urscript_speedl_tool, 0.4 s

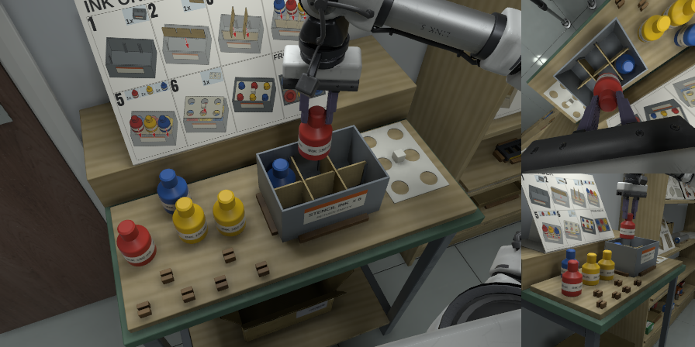R 71 495 499, 0 100 0, -99 0 10, 29. Camera 716, -4 79 61, 100 5 0

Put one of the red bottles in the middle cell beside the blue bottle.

speedl(in_tool([-0.001, 0.000, 0.079, 0.00, 0.00, 0.00]), a=5)
rq_move(255)
